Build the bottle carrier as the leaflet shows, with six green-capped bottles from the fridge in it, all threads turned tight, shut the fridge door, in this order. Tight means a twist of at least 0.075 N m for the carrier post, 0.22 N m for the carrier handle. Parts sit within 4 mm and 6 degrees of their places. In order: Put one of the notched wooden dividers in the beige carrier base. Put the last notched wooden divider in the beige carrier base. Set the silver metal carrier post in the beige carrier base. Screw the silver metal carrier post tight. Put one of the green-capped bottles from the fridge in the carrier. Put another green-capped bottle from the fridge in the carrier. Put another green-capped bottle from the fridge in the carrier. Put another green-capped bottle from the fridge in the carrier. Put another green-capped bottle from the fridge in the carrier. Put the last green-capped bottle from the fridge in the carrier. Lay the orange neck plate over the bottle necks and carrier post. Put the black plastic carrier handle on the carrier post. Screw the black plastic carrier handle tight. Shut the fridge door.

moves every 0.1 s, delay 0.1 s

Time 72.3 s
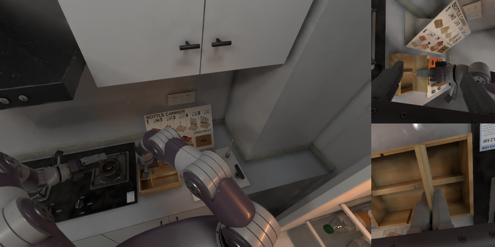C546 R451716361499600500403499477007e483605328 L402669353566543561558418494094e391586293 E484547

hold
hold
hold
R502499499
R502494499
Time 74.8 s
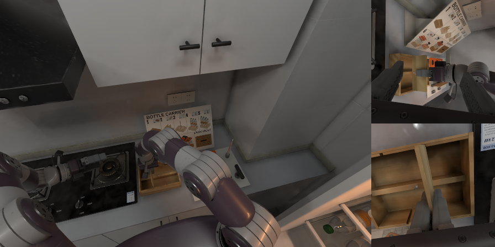C546 R451717362499600500403500476007e483606328 L402669353566543561558418494094e391586293 E484547

R501500499
hold
hold
R501509500
R501518500
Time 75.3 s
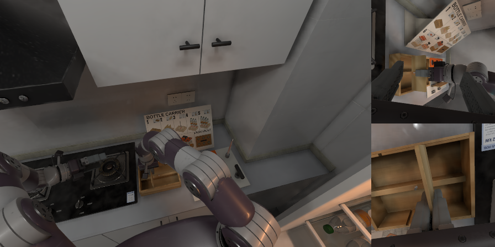C546 R451717361499600500403500477007e483607328 L402669353566543561558418494094e391586293 E484547

R502522499
R501521499
R501516500
R501510499
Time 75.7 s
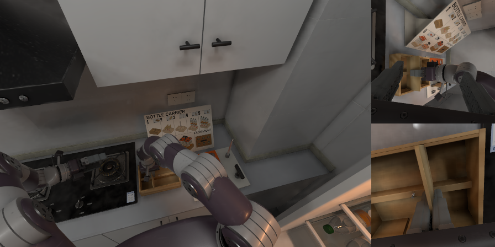C546 R451726361500600500403500476007e482615328 L402669353566543561558418494094e391586293 E484547

R502504499
R501501499
hold
hold
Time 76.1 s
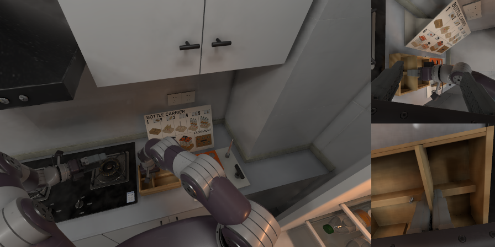C546 R451729362500600500403500476007e482618328 L402669353566543561558418494094e391586293 E484547

R501500500500500500513
hold
hold
hold
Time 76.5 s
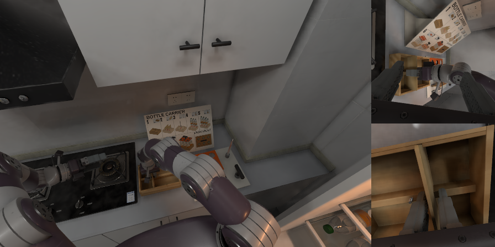C546 R451730362500600500403500477020e482618328 L402669353567543561558418494094e391586293 E484547

R501492499
R501480499
R502467499
R504457498500501500500
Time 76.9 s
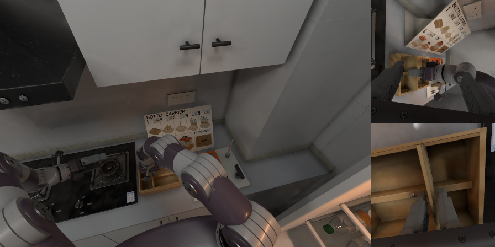C546 R451724361500600500403500476020e482615328 L402669353567543561557418494094e391586293 E484547

R513460497500507500505
R526474496499515500500
R537487495499522500505
R543494494499525499500
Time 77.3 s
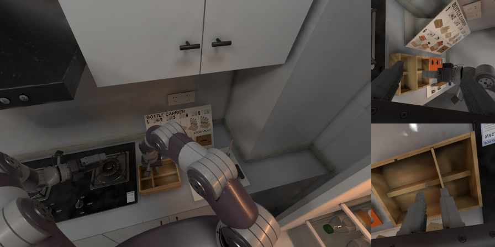C546 R458710361499600500400499491030e486599328 L402669353567542561557418494094e391586293 E484547

R544497494499526499505
R544497494500527500500
R544497493500527500505
R545497493500526499500
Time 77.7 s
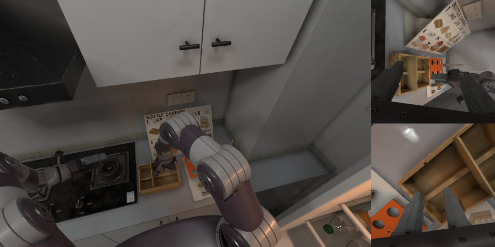C546 R476709358499600500405499531040e495591329 L402669353567543561557418494094e391586293 E484547

R545497493500526499505
R544497494500527500500
R544497494499527500506
R544497494499526499500
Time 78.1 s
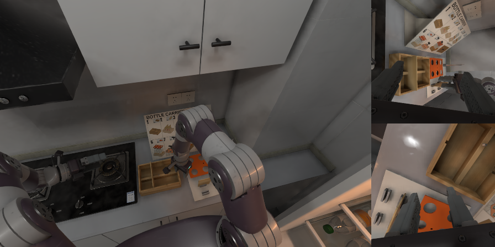C546 R495708355499600500424499565051e505586331 L402669353567543561557418494094e391586293 E484547

R543497493500525499504
R542497494500525499500
R538497494500523500503
R533497495500519500500
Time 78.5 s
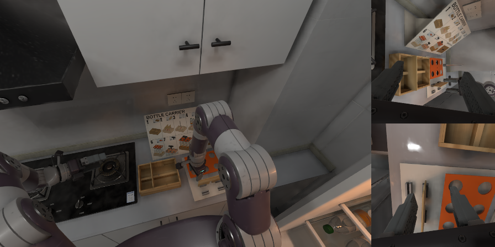C546 R512707353500600500454500589058e517582333 L402669353567543561557418494094e391586293 E484547

R526498497500515499500
R519499498500511499500
R511499498500507500500
hold
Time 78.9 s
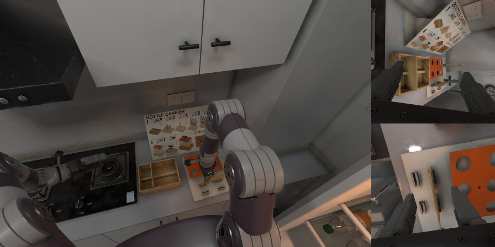C546 R522706352500600500473500596058e524581333 L402669353566543561558418494094e391586293 E484547

R502499499500500499503
hold
R501499499500500500500
hold
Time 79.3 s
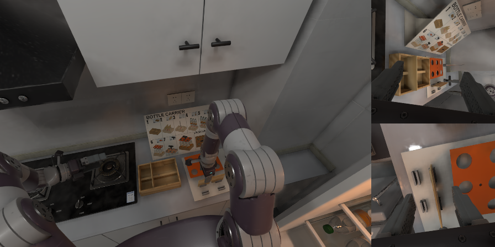C546 R523706351500600500474500597061e525581333 L402669353566543561558418494094e391586293 E484547

hold
R509505502500500500486
R517512505500500500468
R523517506
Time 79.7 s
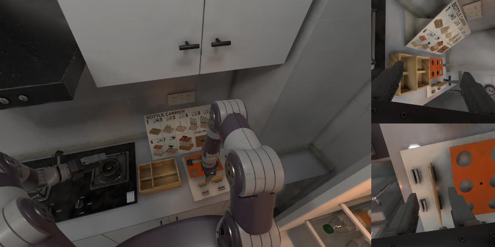C546 R525708352500600500474500597034e527581334 L402669353566543561558418494094e391586293 E484547

R524521506500500500497
R518523504
R510524502
R504524500501499500500
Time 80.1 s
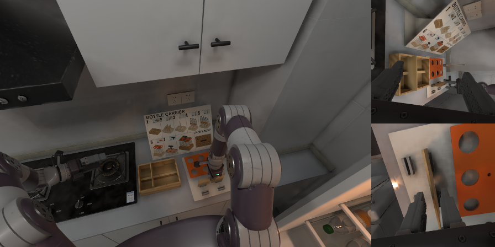C546 R533717354500600499474501597026e533590338 L402669353566543561558418494094e390586293 E484547

R501524499
R500522499
R500517500
R500509500
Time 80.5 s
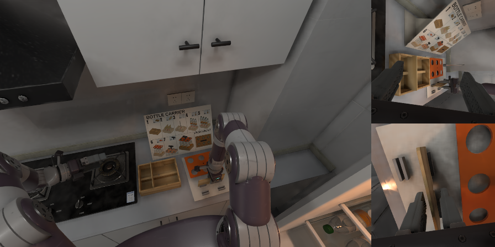C546 R534728354500600500473500596026e534600341 L402669353566543561558418494094e391586293 E484547

hold
hold
R501499498500500500474
R501499499
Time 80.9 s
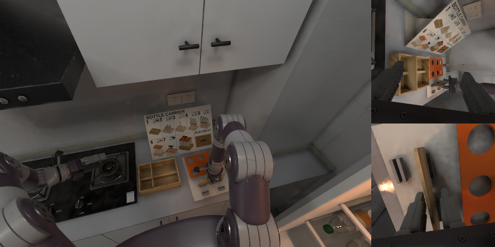C546 R533729355500600500473500596026e533603342 L402669353566543561558418494094e391586293 E484547

hold
hold
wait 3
R500486499
R500471499
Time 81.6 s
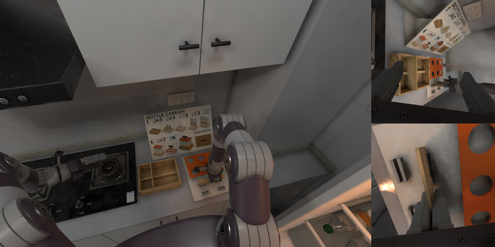C546 R534729355500600500474500596007e534603342 L402669353566543561558418494094e391586293 E484547

R500458499
R498452499500498500500
R488459500500492500500
R476473502499484500500
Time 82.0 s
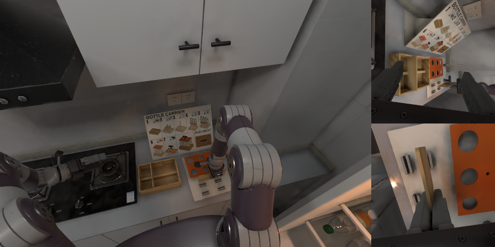C546 R533713355500600501472499596007e533587337 L402669353567543561558418494094e391586293 E484547

R467487503499477500500
R461497504500474500500
R459502504500473501500
R459502504500472501500
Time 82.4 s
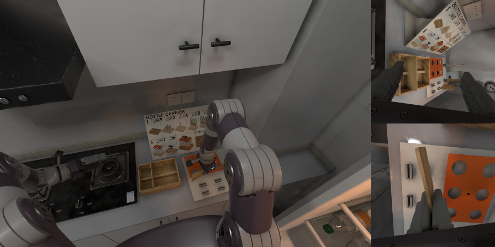C546 R520706356501600500445500583007e523582334 L402669353566543561558418494094e391586293 E484547

R460502504500472501500
R460501504500473501500
R459502504500473501500
R459502505501472501500
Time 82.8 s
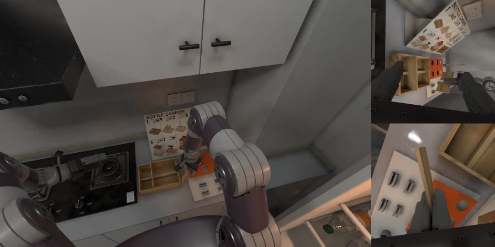C546 R503707359500600500416500555007e512585334 L402669353566543561558418494094e391586293 E484547

R459502504501472501500
R460501504500473500500
R463501504500474500500
R466502504500476501500
